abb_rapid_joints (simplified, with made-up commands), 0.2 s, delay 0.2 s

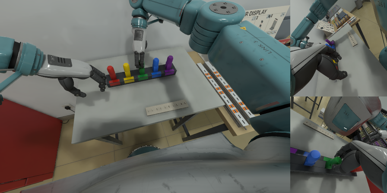R joints 106 7 -94 41 126 -108 -116, 556 -91 96, 0 -1 -100, -91 42 0, 22, tips 15 29 124, 24 65 125, 6 66 125. L joints 121 57 -95 131 104 -54 -1, 402 112 153, 0 0 -100, -25 97 0, 45, tips 15 -17 124, 23 -77 125, 6 -77 125. Torso joints 188. Base. Camera 186 -16 422, 48 -12 -87, -25 -97 0
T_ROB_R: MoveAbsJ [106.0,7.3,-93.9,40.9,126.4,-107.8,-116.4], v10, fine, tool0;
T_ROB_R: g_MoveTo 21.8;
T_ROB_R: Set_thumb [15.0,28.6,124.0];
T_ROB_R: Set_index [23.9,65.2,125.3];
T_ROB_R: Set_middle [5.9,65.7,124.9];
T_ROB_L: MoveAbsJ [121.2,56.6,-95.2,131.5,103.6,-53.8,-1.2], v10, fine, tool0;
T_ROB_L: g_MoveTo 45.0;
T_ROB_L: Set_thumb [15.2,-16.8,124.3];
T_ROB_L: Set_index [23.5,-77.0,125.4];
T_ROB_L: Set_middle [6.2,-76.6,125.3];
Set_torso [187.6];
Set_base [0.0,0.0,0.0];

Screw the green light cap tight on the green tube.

T_ROB_R: MoveAbsJ [107.3,26.8,-94.5,70.6,128.6,-76.5,-73.4], v600, fine, tool0;
T_ROB_R: g_MoveTo 6.8;
T_ROB_R: Set_thumb [18.0,51.4,116.3];
T_ROB_R: Set_index [21.8,53.6,121.7];
T_ROB_R: Set_middle [5.5,56.1,121.5];
T_ROB_L: MoveAbsJ [121.1,56.6,-95.2,131.5,103.6,-53.8,-1.2], v10, fine, tool0;
T_ROB_L: g_MoveTo 45.2;
T_ROB_L: Set_thumb [15.0,-17.0,124.3];
T_ROB_L: Set_index [23.7,-77.7,125.2];
T_ROB_L: Set_middle [6.2,-76.1,124.9];
